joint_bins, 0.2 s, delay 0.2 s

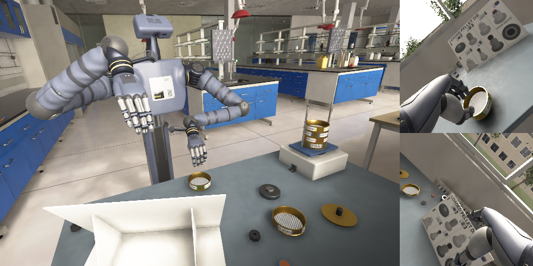R joints 82 50 -55 109 -116 97 -132, 556 -235 402, 0 0 -100, 100 0 0, 96, tips 15 -12 123, 21 106 124, 4 106 125, -13 107 122, -28 104 102. L joints 48 34 -103 131 -16 -83 88, 373 21 92, 31 -10 -95, -89 32 -33, 24, tips 15 -27 124, 21 -67 125, 4 -66 125, -12 -67 121, -28 -69 109. Torso joints 723. Base. Camera 1094 -362 574, -80 47 -38, 52 85 -5

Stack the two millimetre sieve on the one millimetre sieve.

128 128 128 128 128 128 128 255 128 128 128 128 128 128 128 128 128 128 128 128 128 128 128 128 128 128 128 128 128 128 65 128 128 128 128 128 128 128 128 128 128 128 128 128 128 128 128 128 128 128
